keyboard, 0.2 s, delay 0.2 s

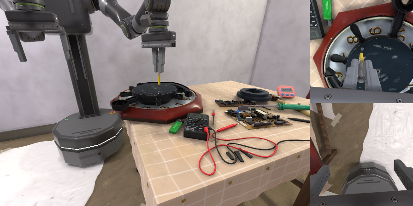R -347 13 465, 0 100 0, -95 0 -32, 110. L 13 70 521, 0 100 0, -87 0 50, 10. Camera 795, -1 36 93, 100 3 0

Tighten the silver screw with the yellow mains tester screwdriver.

L> a1 x9
